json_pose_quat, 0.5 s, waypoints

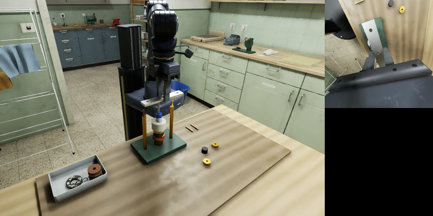R 440 -353 1074, 0 0 -100, 98 -21 0, 28. Base. Camera 849 -804 1360, -59 65 -48, 73 68 1
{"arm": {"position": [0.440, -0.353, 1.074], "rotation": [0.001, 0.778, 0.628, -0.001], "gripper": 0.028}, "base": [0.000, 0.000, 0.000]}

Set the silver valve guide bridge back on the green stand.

{"arm": {"position": [0.415, -0.348, 1.056], "rotation": [0.000, 0.778, 0.628, -0.001], "gripper": 0.019}}
